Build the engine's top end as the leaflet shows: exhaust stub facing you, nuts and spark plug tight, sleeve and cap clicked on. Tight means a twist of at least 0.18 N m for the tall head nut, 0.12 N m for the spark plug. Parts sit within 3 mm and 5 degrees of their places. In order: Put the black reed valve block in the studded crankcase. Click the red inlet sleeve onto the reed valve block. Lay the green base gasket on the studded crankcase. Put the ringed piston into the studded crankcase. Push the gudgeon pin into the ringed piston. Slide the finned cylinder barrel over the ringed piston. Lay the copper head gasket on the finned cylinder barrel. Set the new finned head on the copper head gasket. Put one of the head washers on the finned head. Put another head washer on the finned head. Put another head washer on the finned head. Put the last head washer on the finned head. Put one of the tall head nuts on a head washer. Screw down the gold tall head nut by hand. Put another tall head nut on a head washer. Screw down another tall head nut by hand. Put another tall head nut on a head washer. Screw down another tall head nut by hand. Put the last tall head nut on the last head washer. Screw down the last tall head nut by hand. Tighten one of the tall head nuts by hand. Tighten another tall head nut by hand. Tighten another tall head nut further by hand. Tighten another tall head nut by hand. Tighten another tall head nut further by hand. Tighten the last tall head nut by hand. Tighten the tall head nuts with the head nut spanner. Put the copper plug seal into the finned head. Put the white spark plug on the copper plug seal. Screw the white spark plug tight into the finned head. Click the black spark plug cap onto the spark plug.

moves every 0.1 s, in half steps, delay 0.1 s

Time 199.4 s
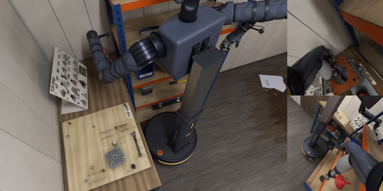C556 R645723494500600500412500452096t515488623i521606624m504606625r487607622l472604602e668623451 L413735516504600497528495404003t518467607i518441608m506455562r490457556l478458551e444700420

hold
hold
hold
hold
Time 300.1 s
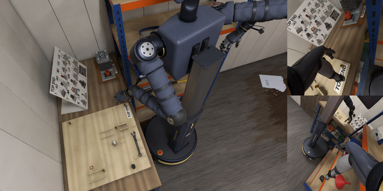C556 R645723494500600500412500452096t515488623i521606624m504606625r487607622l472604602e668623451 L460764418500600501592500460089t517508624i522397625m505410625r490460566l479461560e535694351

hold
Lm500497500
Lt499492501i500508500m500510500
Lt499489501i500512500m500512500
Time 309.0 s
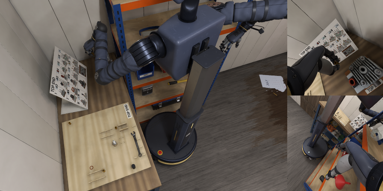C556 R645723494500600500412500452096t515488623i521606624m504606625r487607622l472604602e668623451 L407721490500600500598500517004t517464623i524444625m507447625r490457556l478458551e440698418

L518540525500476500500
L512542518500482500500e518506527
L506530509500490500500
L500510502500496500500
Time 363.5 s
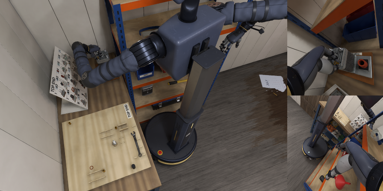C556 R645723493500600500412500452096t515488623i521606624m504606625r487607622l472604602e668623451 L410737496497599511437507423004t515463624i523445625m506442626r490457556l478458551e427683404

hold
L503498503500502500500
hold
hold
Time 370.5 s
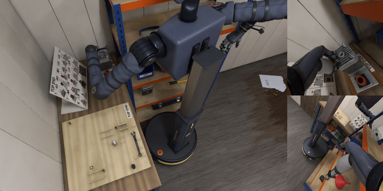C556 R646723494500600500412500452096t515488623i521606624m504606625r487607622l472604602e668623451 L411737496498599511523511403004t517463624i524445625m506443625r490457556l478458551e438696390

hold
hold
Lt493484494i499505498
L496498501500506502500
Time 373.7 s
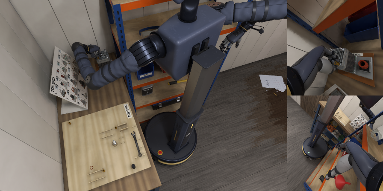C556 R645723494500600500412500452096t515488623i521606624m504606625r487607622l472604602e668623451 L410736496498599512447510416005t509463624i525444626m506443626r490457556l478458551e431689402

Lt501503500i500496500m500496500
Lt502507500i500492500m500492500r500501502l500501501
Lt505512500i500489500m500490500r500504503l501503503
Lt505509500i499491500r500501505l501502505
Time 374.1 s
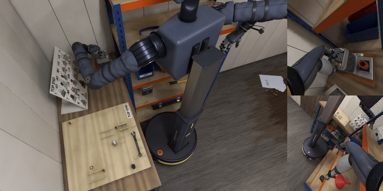C556 R645723494500600500412500452096t515488623i521606624m504606625r487607622l472604602e668623451 L410736496499599512447510416017t510469624i525438625m506436625r490458557l478459552e431689402

Lr500501504l500501503
Lt502501500r499499505l500500502
Lt501500500l500500502
Lr500500503
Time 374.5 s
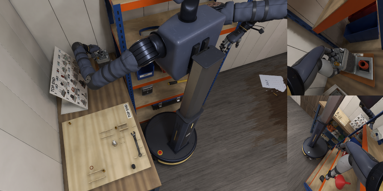C556 R645723494500600500412500452096t515488623i521606624m504606625r487607622l472604602e668623451 L410736496499599512447510416030t514476624i524431625m506431625r490459563l478461556e431689402

Ll501500502
hold
Lr500501501l500500502
hold
Lr500500501l500500501
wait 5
L498500502496508501500
L499500504490516500500
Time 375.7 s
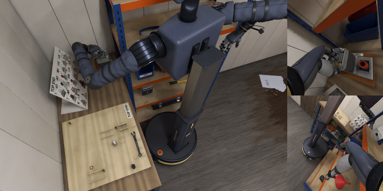C556 R645723494500600500412500452096t515488623i521606624m504606625r487607622l472604602e668623451 L410736496499599512447510416030t515476624i524431625m506431625r490460566l478461559e431689402

L499500506488520501500
L497500507488522501500
L497500505487520499500
L498498502490514500500
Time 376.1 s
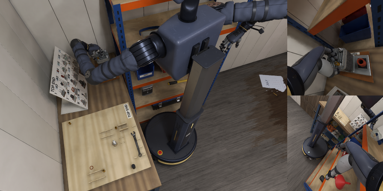C556 R645723494500600500412500452096t515488623i521606624m504606625r487607622l472604602e668623451 L410737497499600505435503424030t515476624i524431625m506431625r490460566l478461559e430687410

L500500502494508501500
hold
hold
hold
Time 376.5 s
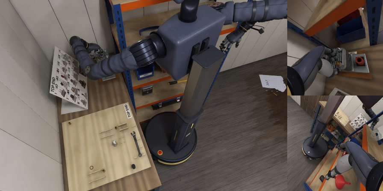C556 R645723494500600500412500452096t515488623i521606624m504606625r487607622l472604602e668623451 L410737497500600500430500429030t515476624i524431625m506431625r490460566l478461559e429685415

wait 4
Lt500495500i500505500m500505500
hold
Li500505500m500505500
Lt500496500i500505500m500505500
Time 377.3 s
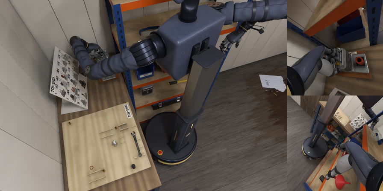C556 R645723494500600500412500452096t515488623i521606624m504606625r487607622l472604602e668623451 L410737497499600500430500429023t515472624i524434625m506434626r490460566l478461559e429685415

Lt500496500i500505500m500505500
Li500505500m500506500
Lt500496500i500505500m500506500
Lt500496500i500505500m500506500
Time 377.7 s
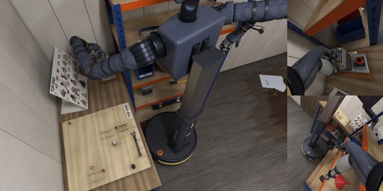C556 R645723494500600500412500452096t515488623i521606624m504606625r487607622l472604602e668623451 L410737497499600500430500429013t515468624i524440625m506441626r490460566l478461559e429685415

Lt500498500i500505500m500506500
Li499502499m500501499
Lt501486496i498507497m500505497r500500499l500500499
L500502498t503474490i497512495m499509494r500500497l501500497
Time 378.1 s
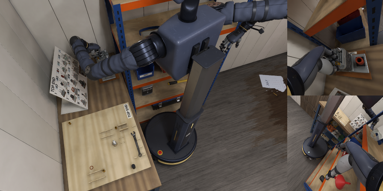C556 R645723494500600500412500452096t515488623i521606624m504606625r487607622l472604602e668623451 L410737497499600500430500428007t515467625i524443626m506447625r490460566l478461559e429685415

Lt504467484i497517493m499513492
Li496518492m499509495r500500497l501499497
Lt505471486i495520491m500506497r500500497
Lr500500497l500500498
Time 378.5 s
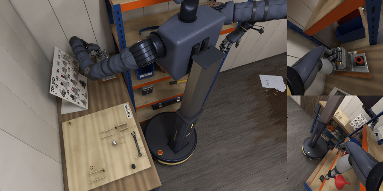C556 R645723494500600500412500452096t515488623i521606624m504606625r487607622l472604602e668623451 L409737497499600500430499428000t514462623i525443626m505455620r490460563l479461557e429685414

Lt507472487i497521491r500500497l500500498
Ll500500498
Lr500499497l500499498
Lt509460476i496527486m501510493l500499498
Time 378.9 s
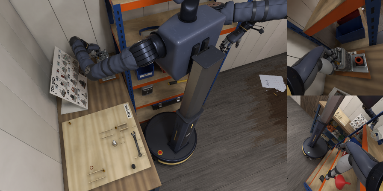C556 R645723494500600500412500452096t515488623i521606624m504606625r487607622l472604602e668623451 L410737496500600500430500428000t513462623i522442626m504456620r490460559l479460553e429685414

Lt510457473i495529485m501511492
Lt510457472i494530484m500512491r499499499l500499499
Lt509457472m499513491
Lt509457472i492531484m499514491r500499499l500499499
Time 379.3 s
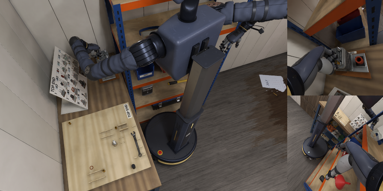C556 R645723494500600500412500452096t515488623i521606624m504606625r487607622l472604602e668623451 L409737497500600500430500428000t514461623i525443626m505457620r490458557l478459551e429685414

Lr500499499
Lt509456472
L505500503500506500500t510455471i491532483m498514490
L505500503500512500500
L505500503500518500500
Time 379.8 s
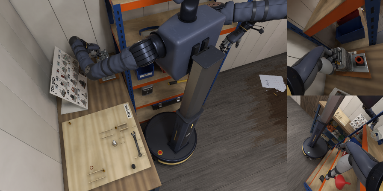C556 R645723494500600500412500452096t515488623i521606624m504606625r487607622l472604602e668623451 L409737497500600500428500430000t514462623i525444626m505458620r490457556l478458551e429685415

L505500503500520500500
L507500503500516500500
hold
hold
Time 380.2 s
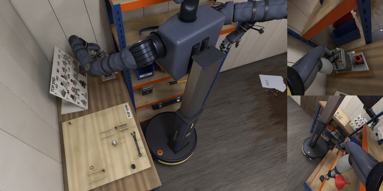C556 R645723494500600500412500452096t515488623i521606624m504606625r487607622l472604602e668623451 L409737497500600500421500438000t514462623i526444626m505459620r490457556l478458551e429684419

L504500501500508500500
L504500501500516500500
L505500503500520500500
L505500503500520500500t510454471i490532482
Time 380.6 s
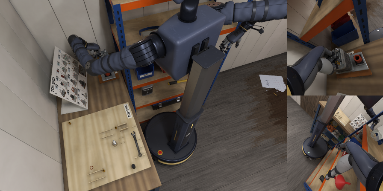C556 R645723494500600500412500452096t515488623i521606624m504606625r487607622l472604602e668623451 L409737497500600500417501444000t514462623i526444627m505459620r490457556l478458551e429683421

hold
hold
hold
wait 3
L504500501498514502500
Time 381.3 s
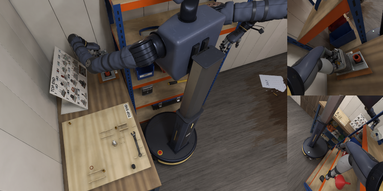C556 R645723494500600500412500452096t515488623i521606624m504606625r487607622l472604602e668623451 L409737497501600500413501450000t515462624i526444627m505459620r490457556l478458551e430682424

L507500503500526502500t510454470i490533481
L507500503500528500500
L507500503500526500500
L507500503500518500500
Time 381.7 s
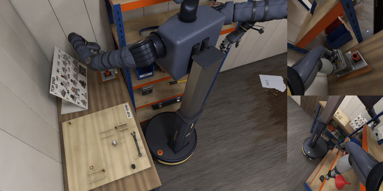C556 R645723494500600500412500452096t515488623i521606624m504606625r487607622l472604602e668623451 L410737497500600500407500462000t515462624i525444627m505460620r490457556l478458551e430680429

hold
hold
hold
hold
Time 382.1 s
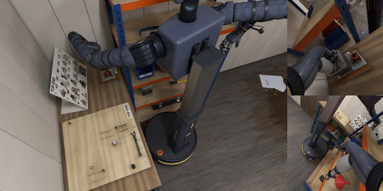C556 R645723494500600500412500452096t515488623i521606624m504606625r487607622l472604602e668623451 L410737497500600500405500469000t515462624i525444627m505461619r490457556l478458551e430678431

hold
L506500501500514500500
L506500501500524500500
L507500503498528500500t510454471i490534480
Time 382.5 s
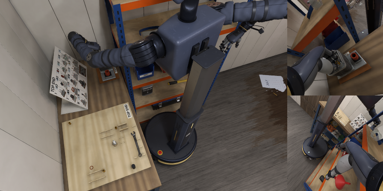C556 R645723494500600500412500452096t515488623i521606624m504606625r487607622l472604602e668623451 L410737497500600500404500473000t515462624i525444627m505461619r490457556l478458551e431678433

L507500503500528502500
L506500501500518502500m499507494
Lm500502498
hold
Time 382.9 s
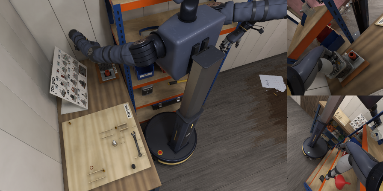C556 R645723494500600500412500452096t515488623i521606624m504606625r487607622l472604602e668623451 L410737497500600500401500489000t516462624i525443627m504468614r490457556l478458551e432675438

L506500501500502500500
hold
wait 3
L502498500500500500500
hold
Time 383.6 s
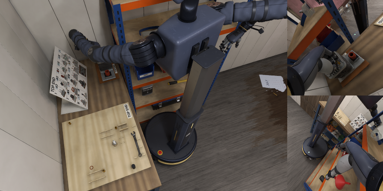C556 R645723494500600500412500452096t515488623i521606624m504606625r487607622l472604602e668623451 L410737497500600500401500489000t516462624i525443627m504468614r490457556l478458551e432675439

Lt510455472i490536479
hold
L502498500500500500500
hold
hold
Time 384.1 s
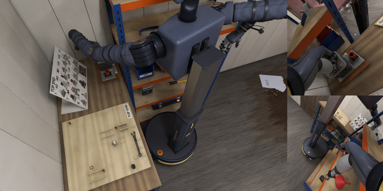C556 R645723494500600500412500452096t515488623i521606624m504606625r487607622l472604602e668623451 L410737497500600500401500489000t516461624i525442627m504468614r490457556l478458551e432674439

hold
Lt507467483i493527487m500501499
Lt502490497i498508498m500501500
Lt500501500i500499500m500499500
L502500500t500502500i500498500m500497501
Lt500502499i500497499m500496500
Lt500503499i499496499m501493502
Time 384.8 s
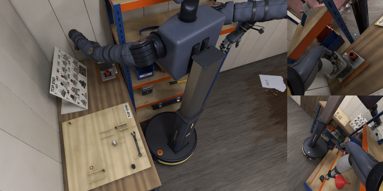C556 R645723494500600500412500452096t515488623i521606624m504606625r487607622l472604602e668623451 L410737497500600500401500489000t516464624i525440627m504467614r490457556l478458551e432674439

Lt499512500i499491499m502478507r500502503l500501501
Lt499512500i499491499m502471510r500502506l501502505
Lt499508501i499494499m501475508l500502504
Lm501486504l501501506
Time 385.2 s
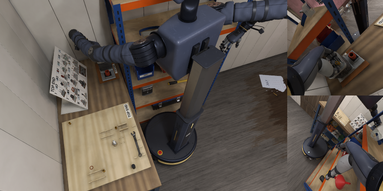C556 R645723494500600500412500452096t515488623i521606624m504606625r487607622l472604602e668623451 L410737497500600500401500489019t516474624i524432626m506446621r490459559l478459553e432675439

Li499500500m500493502r500500502
Lt500499500i500501500r500500502l501501504
Lr500500502l500500502
Lr500500502l500500501
Lr500500502
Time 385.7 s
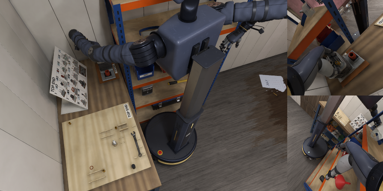C556 R645723494500600500412500452096t515488623i521606624m504606625r487607622l472604602e668623451 L410737497500600500401500489030t515476625i524431625m506431625r490460565l479461559e432675439

hold
L500500500500490500500
L502502502500452500500
L504504501500412500500
L501502496502394500500
